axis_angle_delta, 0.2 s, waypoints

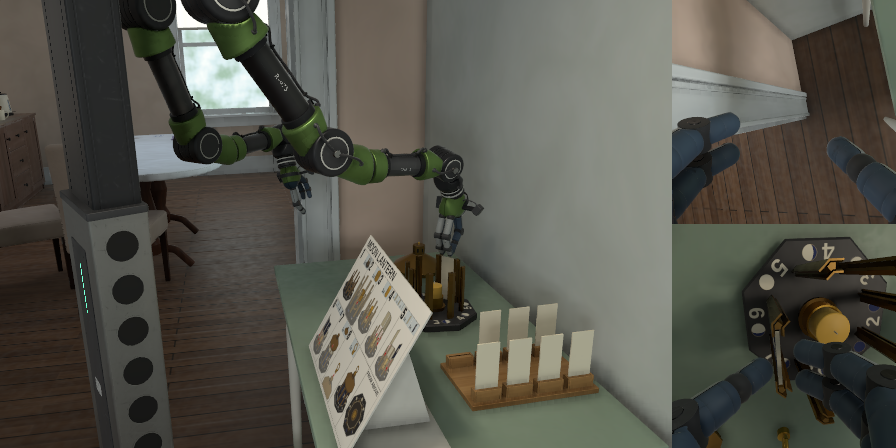R 671 -236 164, -11 -4 -99, -95 -29 12, 14, tips 0 -16 145, 12 15 146, -12 15 147. L 599 362 179, 48 13 -87, -60 -67 -43, 59, tips 0 38 145, 12 -38 146, -12 -38 146. Base. Camera -407 -1303 682, 54 79 -29, 82 -57 -2

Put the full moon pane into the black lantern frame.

right position: -4.3 -2.2 1.8; rotation: 0.01 0.10 0.99 16.1; gripper: 2.3; thumb: 0.0 -0.5 0.0; index: 0.0 0.4 0.0; middle: 0.0 0.5 0.0
left position: 0.0 0.0 0.0; gripper: 5.9; thumb: 0.0 0.0 0.0; index: 0.0 0.0 0.0; middle: 0.0 0.0 0.0
